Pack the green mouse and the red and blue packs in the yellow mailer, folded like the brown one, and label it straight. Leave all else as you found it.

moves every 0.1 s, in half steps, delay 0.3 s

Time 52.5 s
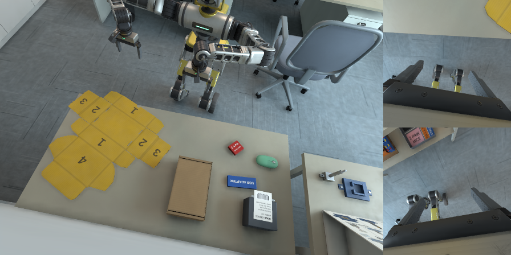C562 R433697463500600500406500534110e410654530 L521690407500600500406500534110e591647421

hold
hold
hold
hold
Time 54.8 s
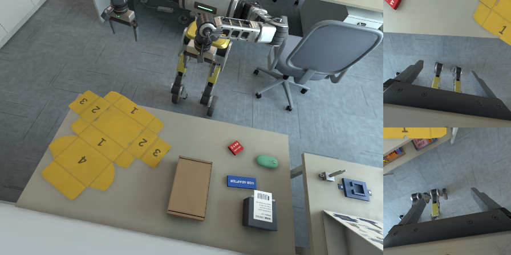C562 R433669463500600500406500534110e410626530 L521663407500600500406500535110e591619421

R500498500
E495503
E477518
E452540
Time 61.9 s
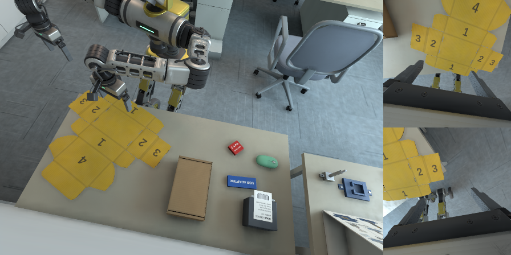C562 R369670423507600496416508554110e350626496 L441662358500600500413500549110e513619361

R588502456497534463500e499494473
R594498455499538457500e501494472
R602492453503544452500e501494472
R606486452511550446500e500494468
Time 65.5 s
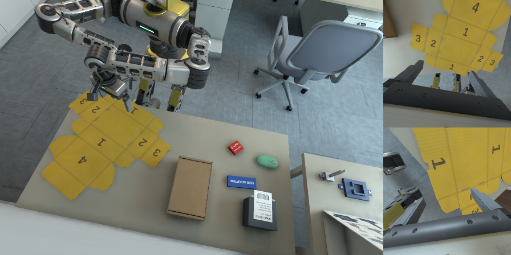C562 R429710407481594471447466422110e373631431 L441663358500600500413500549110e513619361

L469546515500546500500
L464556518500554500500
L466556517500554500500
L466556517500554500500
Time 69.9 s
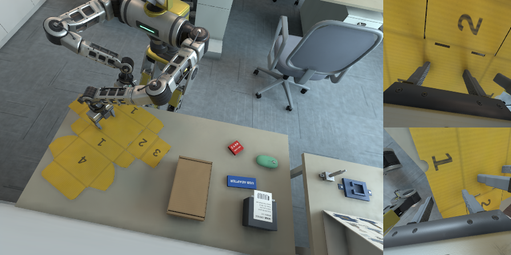C562 R428728405480594472448466422070e375643428 L411728373500600500555500583080e481655368

R492474486
R491472484
R490472483
R489470481
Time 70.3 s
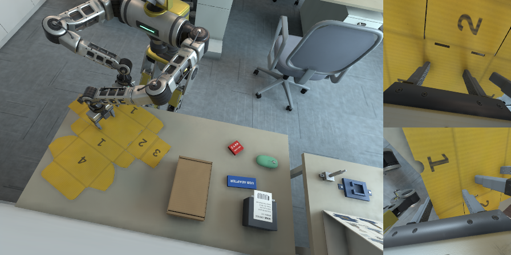C562 R426726403481594473448467422071e374642429 L411728372500600500555500583080e481655368

R488468479
R486466478
R485466477
R489478481
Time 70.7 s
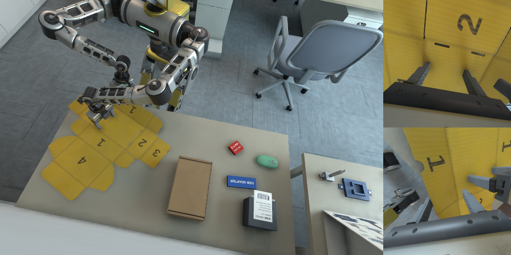C562 R425720401481594473448467421071e372638430 L411728372500600500555500583079e481655368

hold
hold
hold
R497498495498500501460
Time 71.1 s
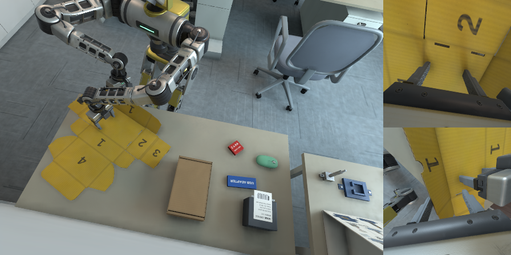C562 R424715399481594473448467421071e371634432 L411728372500600500555500583079e481655368

R497500495498500501460
R496500493498502501460
R496502493498502501469
hold
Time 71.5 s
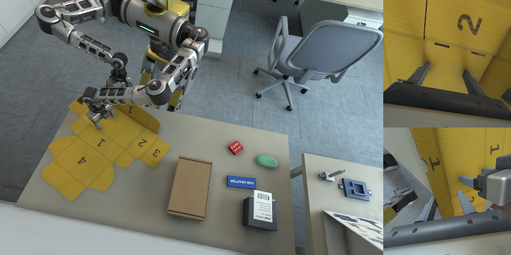C562 R424715399481594473448467421050e371634432 L411728372500600500555500583079e481655368

hold
L502508503
L502486503
R496502500500498500500 L501474497503500505500
R491502505502496499500 L498478480509496516500
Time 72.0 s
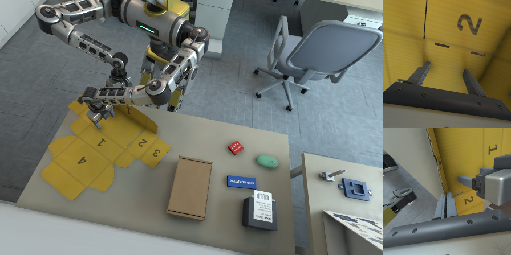C562 R423714398480594472448465422003e371634432 L411728372500600500555500583079e481655368

R485502510501494497500 L498494471514494522500e547504478
R480502518502492499500 L497498470516494525500e546508479
R479502521502492499500 L495498471515496526500
R485502518502494499500 L496498472514496524500
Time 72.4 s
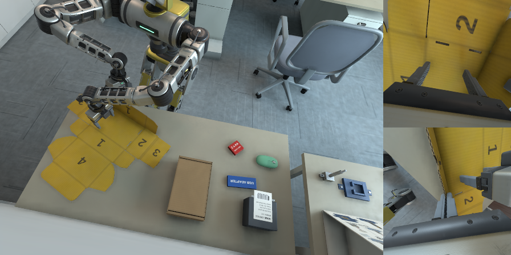C562 R422714398480594471449465421002e370633433 L411724371495600503555500584080e484654366

R490502510502496499500 L496498472515494523500
R496502505 L495496471515494523500
L498504476511496519500
L500516488
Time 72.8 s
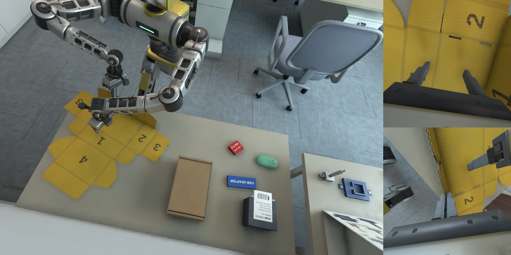C562 R418715402482594470454465418003e366633438 L410724364476596514551501586080e494657362

L499526498
L500530500500500500500
L500522500
L502520499
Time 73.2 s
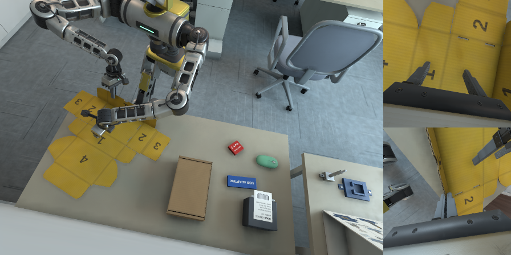C562 R418715402483594470455465418003e365633439 L410725360463591520549500587080e500662362

hold
hold
R500502500503500498538
hold
hold
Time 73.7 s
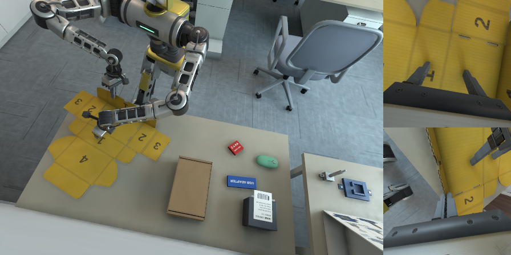C562 R418715402482594469455465418003e365633439 L410727360462590521549500587080e499663362

hold
hold
hold
R494496490
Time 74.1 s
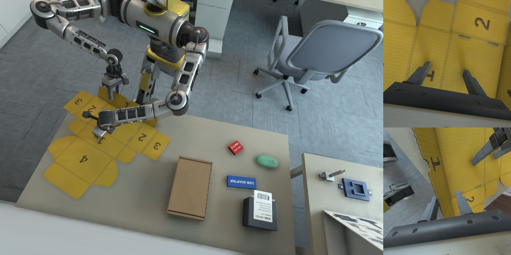C562 R418715403483594470455466417041e365633439 L410727360462590521549500587080e499663362

R487490477
R482486467e498484505
R480486463e498482505
R479490462
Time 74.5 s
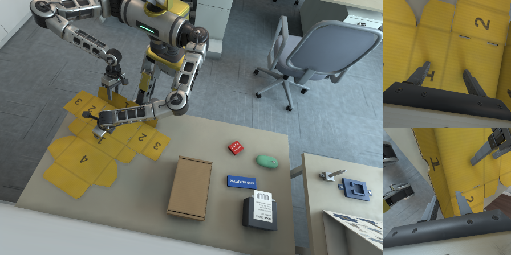C562 R417714402483594471455466417041e365632439 L410727360462590521549500587080e499663362

R479496462
R479504462
R479512462
R478518464
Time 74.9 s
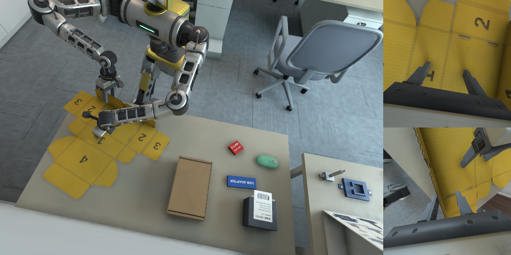C562 R414711395483594471455467417041e364630440 L409727360462590521549500587080e499663362

R480524468498502501500
R482528471
R484534475
R486538478
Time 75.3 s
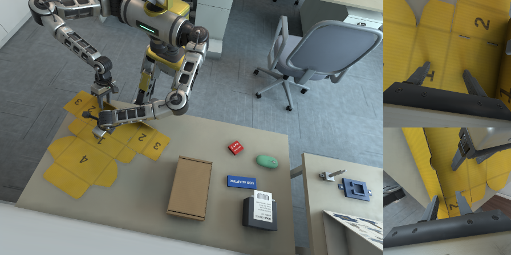C562 R410713387484594471455466417041e364631440 L409727360462590521549500587080e499663362

R489542483
R489544485
R491542489
R493520492e503502496
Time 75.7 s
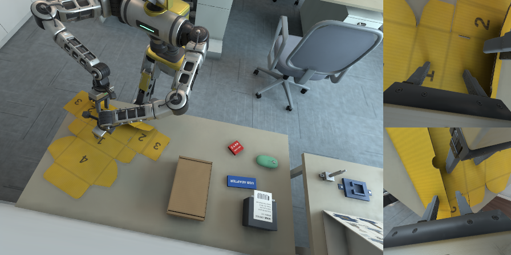C562 R407718383483594470454466418041e365634438 L409727360462590521549500587080e499663362

R493492492e501484502
R493460492
R493434492
R496424497498506501500 L503496501
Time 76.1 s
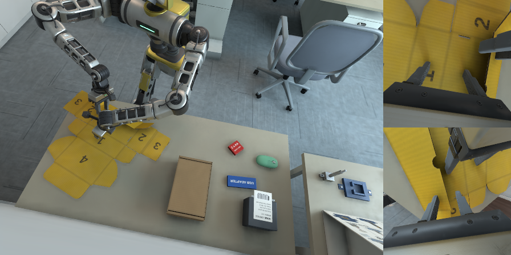C562 R407719382484594471454467418041e365635438 L409727360462590521548500587080e499663362

R497420504496516497500 L503454501
R495436512494530494500 L500410500500498500500e508450486
R494470517493546492500 L501394502e508442486
R492496518492558490500e501492502 L510412501503486498500e521452488
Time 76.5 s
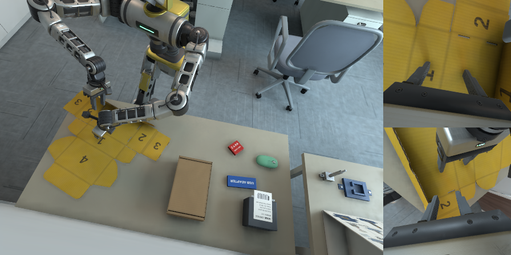C562 R406707381483594471453466419041e364628441 L410727360463591521549500587080e500663362

R491504521492560490500 L523436503507464496500
R492502523492560490500 L532460505510450497500
R491502521492560490500 L535484506510446497500
R491504521492560490500 L537498505510444497500
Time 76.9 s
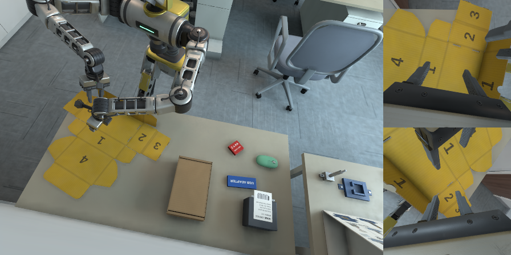C562 R405698385479594472427466440041e363624444 L411707360462591520544499590080e503653359

R492504523492560490500e496500505 L537500505511442496500
R492502523492560490500 L537500505511442496500
R491502521492560490500 L537500505511442496500e536482498
R492504523491558489500 L538502506511442496500
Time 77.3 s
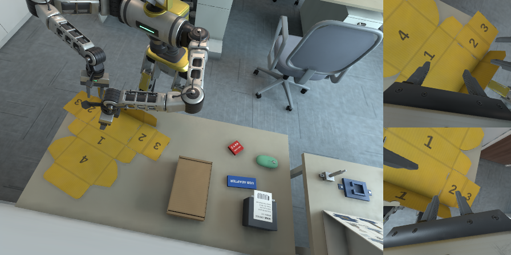C562 R402699390474594479405471486041e363625444 L419701361458590508500491600080e513649357

R492504523490558490500 L540500505511442496500
R494502522491560491500 L540502505511442496500
R494502522492560490500 L540502505510442497500
R494504522492560490500e491502512 L540500505510442497500
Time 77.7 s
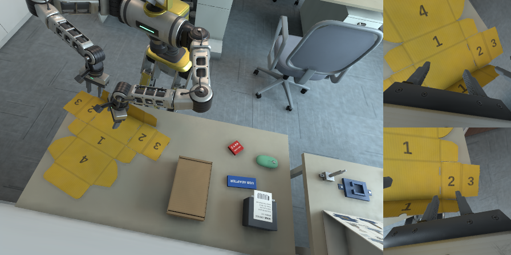C562 R401699395473595485407479531041e361625446 L428701362459591497457484589080e521645357

R494504522491560489500e492500514 L540500505511442496500
R494502522491560489500 L540500505511442496500
R494502522492560490500 L541500507511442496500
R494502522492558490500 L541500507511442496500
